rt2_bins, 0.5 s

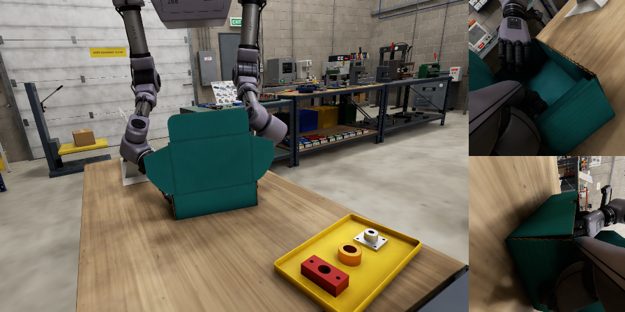R 354 -113 35, 72 10 -69, -11 99 2, 10, tips 15 42 123, 22 67 124, 5 67 124, -12 66 122, -32 65 109. L 323 102 18, 7 1 -100, -10 99 0, 58, tips 15 -9 125, 24 -83 125, 5 -81 125, -13 -76 121, -34 -76 109. Base. Camera 1075 20 378, -95 8 -30, 11 99 -7

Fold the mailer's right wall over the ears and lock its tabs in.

0 128 128 128 128 128 128 255 129 132 127 127 127 128 128 127 128 128 127 128 128 126 128 128 128 128 128 128 128 107 128 128 128 128 128 128 128 128 128 128 128 128 128 128 128 128 128 128
